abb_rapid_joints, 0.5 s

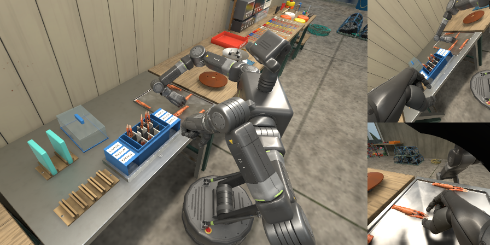R joints 91 40 -121 76 115 -107 -108, 353 -363 877, -28 -55 -79, -89 45 0, 10, tips 15 29 125, 15 64 125, 6 44 74, -10 40 66, -21 39 60. L joints -3 95 55 120 129 -91 -3, 261 302 1236, 0 0 -100, -65 76 0, 9, tips 15 -30 124, 16 -65 126, 6 -43 74, -10 -40 66, -21 -40 59. Torso joints 311. Base. Camera 300 783 1753, 2 -73 -68, -99 -9 7
T_ROB_R: MoveAbsJ [90.6,40.4,-121.2,76.2,115.2,-107.1,-108.4], vmax, fine, tool0;
T_ROB_R: g_MoveTo 9.6;
T_ROB_R: Set_thumb [14.5,28.9,124.7];
T_ROB_R: Set_index [15.5,63.6,125.2];
T_ROB_R: Set_middle [6.0,43.6,74.3];
T_ROB_R: Set_ring [-9.7,40.4,66.2];
T_ROB_R: Set_little [-21.4,39.1,59.9];
T_ROB_L: MoveAbsJ [-3.4,95.5,55.3,120.4,128.7,-90.8,-2.6], vmax, fine, tool0;
T_ROB_L: g_MoveTo 9.4;
T_ROB_L: Set_thumb [14.9,-29.6,124.3];
T_ROB_L: Set_index [15.5,-64.6,125.8];
T_ROB_L: Set_middle [6.4,-43.3,74.3];
T_ROB_L: Set_ring [-9.7,-39.9,66.0];
T_ROB_L: Set_little [-21.4,-39.5,59.1];
Set_torso [310.7];
Set_base [0.0,0.0,0.0];

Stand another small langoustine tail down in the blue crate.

T_ROB_R: MoveAbsJ [89.4,40.0,-121.1,75.2,114.6,-106.4,-108.9], vmax, fine, tool0;
T_ROB_R: g_MoveTo 4.5;
T_ROB_R: Set_thumb [14.5,35.8,123.7];
T_ROB_R: Set_index [15.5,59.6,125.2];
T_ROB_R: Set_middle [6.1,43.4,75.0];
T_ROB_R: Set_ring [-9.8,40.3,66.5];
T_ROB_R: Set_little [-21.1,38.9,60.3];
T_ROB_L: Set_thumb [14.8,-29.6,124.3];
T_ROB_L: Set_index [16.1,-64.8,125.8];
T_ROB_L: Set_middle [6.3,-43.3,74.5];
T_ROB_L: Set_ring [-9.8,-40.6,65.5];
T_ROB_L: Set_little [-21.2,-39.5,58.5];
